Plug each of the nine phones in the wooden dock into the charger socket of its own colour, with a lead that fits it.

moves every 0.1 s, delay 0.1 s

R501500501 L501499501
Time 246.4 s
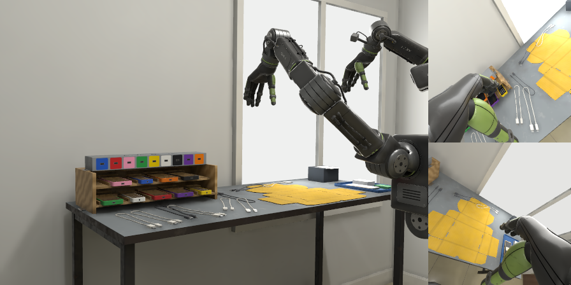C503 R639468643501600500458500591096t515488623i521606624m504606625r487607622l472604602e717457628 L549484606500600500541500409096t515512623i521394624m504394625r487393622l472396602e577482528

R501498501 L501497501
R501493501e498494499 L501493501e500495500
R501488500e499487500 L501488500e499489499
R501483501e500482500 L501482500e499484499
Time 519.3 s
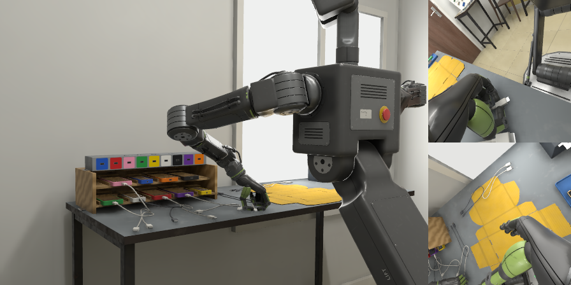C503 R619510698428542444495577564096t515488623i521606624m504606625r487607622l472604602e694474641 L541580606500600496400500495001t518464604i519440605m506457572r490460563l479461557e482503550

L500488499i501507498m500500497r500500497l500500498
L500486499t500492496i501508496m500500497r500500497l500500498
L500485499i501509496m500500497l500500498
L499485499m500500497r500499497l500499498
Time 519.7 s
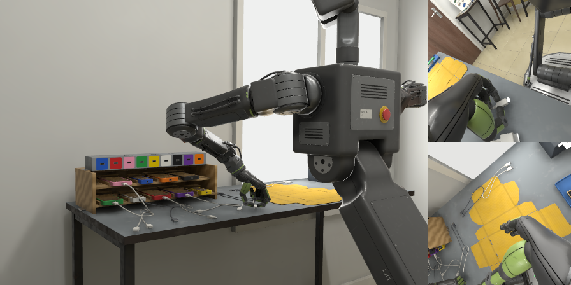C503 R620510698428542444494577564096t515488623i521606624m504606625r487607622l472604602e694474641 L541575605500600497400500495000t518463605i519440606m507457568r491460560l479461554e481500550

L500489499t501491496m500500497
Li502509495
Lm500499498r499499499l500499499
hold
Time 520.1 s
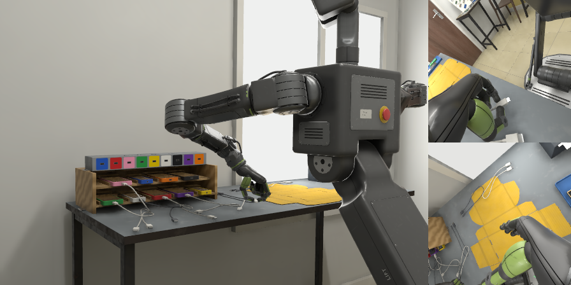C503 R620510698428542444494577564096t515488623i521606624m504606625r487607622l472604602e694474641 L541571605500600497400500495000t518463605i518440607m507457564r491459557l479460552e481498549

hold
L499509499i501510495r500498499l500499500
L500517499
L500517498
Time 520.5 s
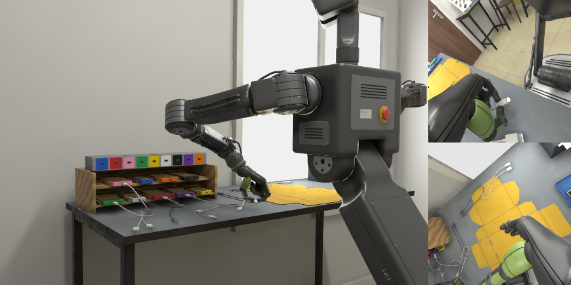C503 R620510698428542444495577564096t515488623i521606624m504606625r487607622l472604602e694474641 L541574605500600496400500495000t518463606i518440607m507456563r490458556l478459551e481500550

L499512498
L500509498
L500506499t500493496i501507496
L500504499t500497499i500503499
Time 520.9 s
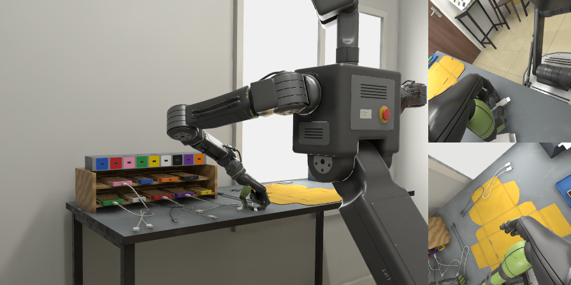C503 R620510698428542444495577564096t515488623i521606624m504606625r487607622l472604602e694474641 L541579605500600496400500495001t519464606i518441607m507456563r490457556l478458551e482503550

Lt500501500i500499500
Lt500503501i499496501
hold
Lt500503501
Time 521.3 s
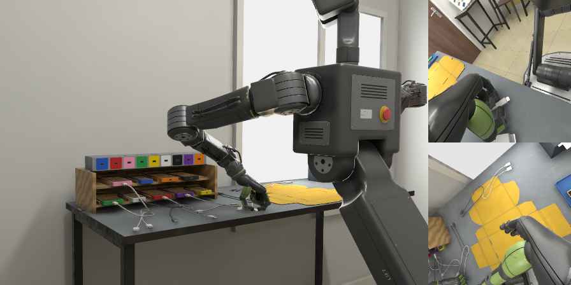C503 R620510698428542444494577564096t515488623i521606624m504606625r487607622l472604602e694474641 L541580605501600497400500495002t519465605i518440606m507456563r490457556l478458551e482503550

hold
Lt500503501i499496502
Lt500504502
Li499495503
Li499494503
hold
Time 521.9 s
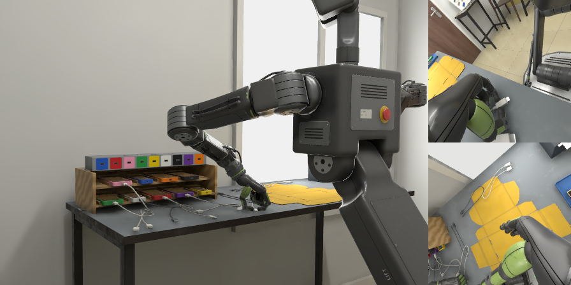C503 R620510698428542444494577564096t515488623i521606624m504606625r487607622l472604602e694474641 L541580606501600497400500495004t519466605i518439606m507456563r490457556l478458551e482503550

Lt500504502i499494503
Lt498499502i499500503m500501511r500503510l501503508
Lt499498502i500502503
Lt499497501i500503502
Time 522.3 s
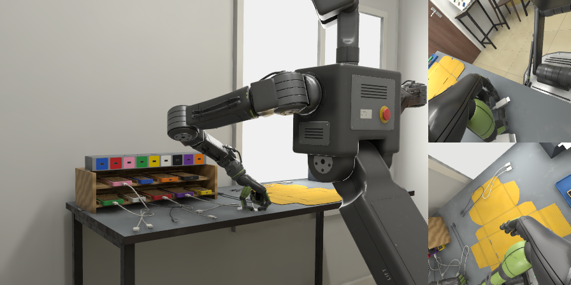C503 R620510698428542444494577564096t515488623i521606624m504606625r487607622l472604602e694474641 L541579606501600497400500495005t519467605i518438606m507456565r490458558l478459553e482503550

Lt499497500i500504501
Li500504500
Lt500501500i500501500
Lt501497498i501504498m500500499r500500498l500499499
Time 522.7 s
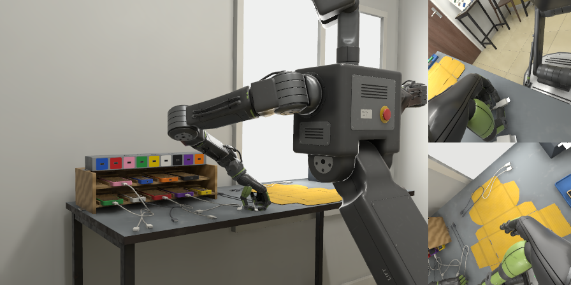C503 R620510698428542444494577564096t515488623i521606624m504606625r487607622l472604602e694474641 L542579606501600497400501495001t517465606i518440607m507457574r490460566l479461559e482503550

Lt501493496i501508496m500500497r500500497l501500497
Lt501492495i502509496
Lt501492496m500500497r500500497l501500497
Lm500500497r500500497
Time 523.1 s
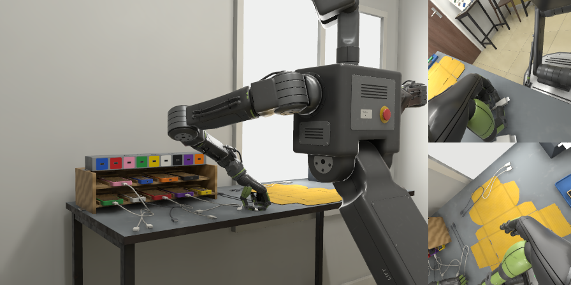C503 R620510698428542444495577564096t515488623i521606624m504606625r487607622l472604602e694474641 L542579606501600497400501495000t518463604i519441606m507457571r490460563l479461556e482503550

Li501509497m500500497l500500498
Lm500500497r500500497l500500498
L498502498t500494498m500500497l500499498
L497499498
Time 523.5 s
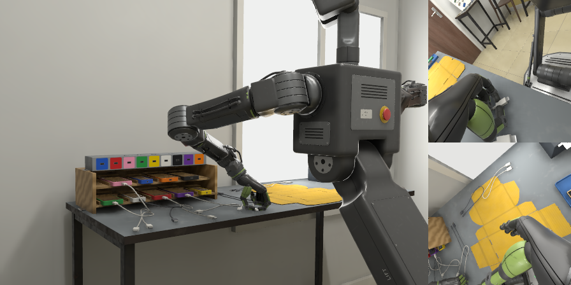C503 R620510698428542444494577564096t515488623i521606624m504606625r487607622l472604602e694474641 L542579606501600497400501495000t518463604i518441606m507457567r490460559l479461554e482503550

L497495498t501493497i502510496m500500497r500499498l500499498
L499490499
L500486499
L500484499t500491496i501510494m500499499r499499499l500499499
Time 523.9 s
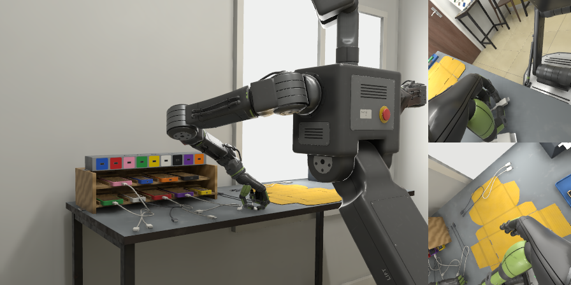C503 R619510698428542444495577564096t515488623i521606624m504606625r487607622l472604602e694474641 L541577606500600496400500495000t518463605i519442607m507456564r490459557l479460552e481501550

L500484499
L500490499
L500496499i502510495m500499499r500498499l500499500
hold
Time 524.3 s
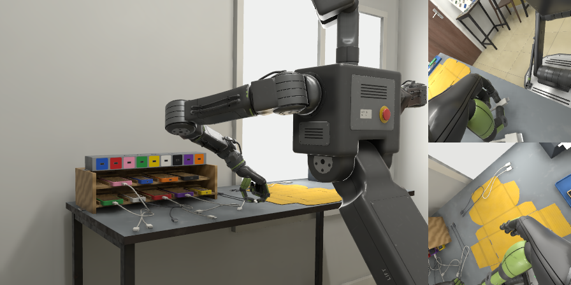C503 R620510698428542444494577564096t515488623i521606624m504606625r487607622l472604602e694474641 L541572605500600497400500495000t518463605i518441607m507456563r490458557l478459551e481499549

hold
L490495499t502490495i503512493
L479491500t502487493i503514491
L472489500500502500500i501515490
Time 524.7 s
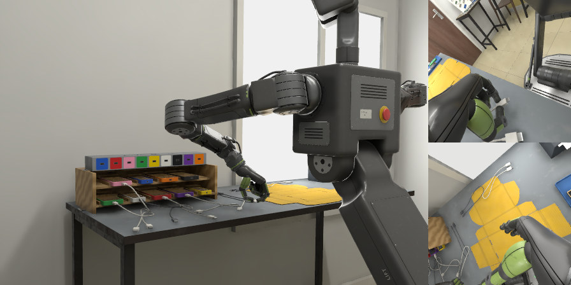C503 R620510698428542444494577564096t515488623i521606624m504606625r487607622l472604602e694474641 L539571606500600496400500495000t518463605i520442608m507455562r490457556l478458551e480498549

L470490501500505500500t502486493
L473492501499514499500
L477493501499524498500
L480493501498528498500
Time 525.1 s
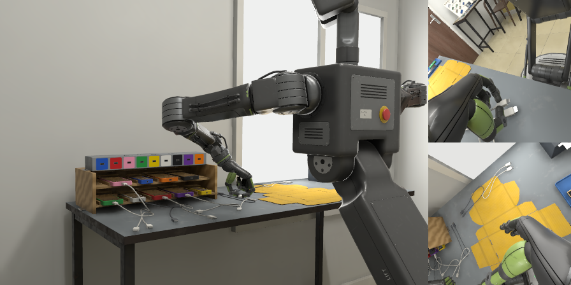C503 R620510698428542444495576564096t515488623i521606624m504606625r487607622l472604602e694474641 L527567606501600496400501506000t517463605i521442608m507455562r490457556l478458551e479497547

L481493501498529498500
L481493501499530498500
L481493500499530498500
L480493500498529498500
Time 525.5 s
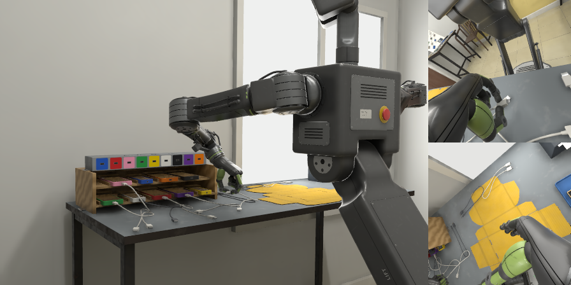C503 R620510698428542444495577564096t515488623i521606624m504606625r487607622l472604602e694474641 L518564607502600494412505548000t517463605i521442608m507455562r490457556l478458551e484496556

L480493501498529499500
L481494501499530499500
L481494500499530498500t503486494i501516490e512486519
L481493500498529498500e513479520
